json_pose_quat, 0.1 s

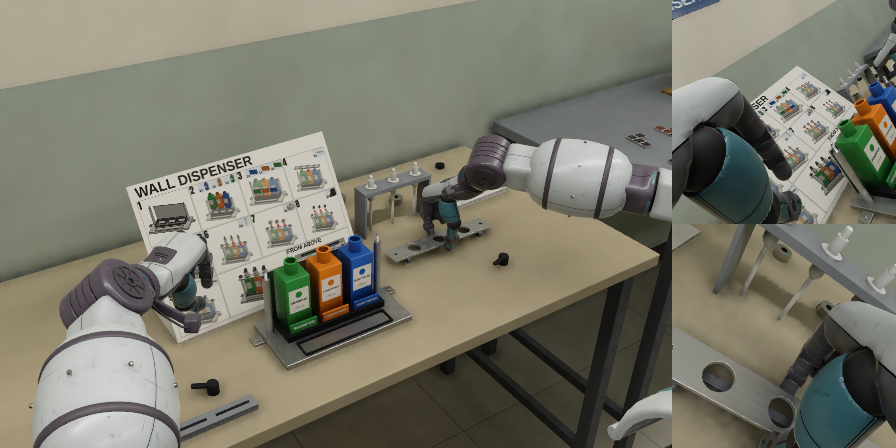R 993 -98 821, -1 0 -100, 100 8 -1, 23, tips 21 25 153, 23 84 154, 9 54 86. L 773 488 1016, 40 -30 -86, -68 53 -50, 4, tips 21 -41 153, 24 -76 155, 8 -54 93. Base. Camera -122 672 1671, 77 -36 -52, -43 -90 -2
{"right": {"position": [0.993, -0.098, 0.821], "rotation": [0.004, -0.677, -0.736, 0.005], "gripper": 0.023, "thumb": [0.021, 0.025, 0.153], "index": [0.023, 0.084, 0.154], "middle": [0.009, 0.054, 0.086]}, "left": {"position": [0.773, 0.488, 1.016], "rotation": [0.118, -0.423, 0.868, -0.233], "gripper": 0.004, "thumb": [0.021, -0.041, 0.153], "index": [0.024, -0.076, 0.155], "middle": [0.008, -0.054, 0.093]}, "base": [0.000, 0.000, 0.000]}

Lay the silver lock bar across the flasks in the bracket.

{"right": {"position": [0.993, -0.098, 0.820], "rotation": [0.005, -0.676, -0.736, 0.006], "gripper": 0.008, "thumb": [0.023, 0.041, 0.150], "index": [0.025, 0.068, 0.150], "middle": [0.009, 0.054, 0.082]}, "left": {"index": [0.023, -0.076, 0.155]}}
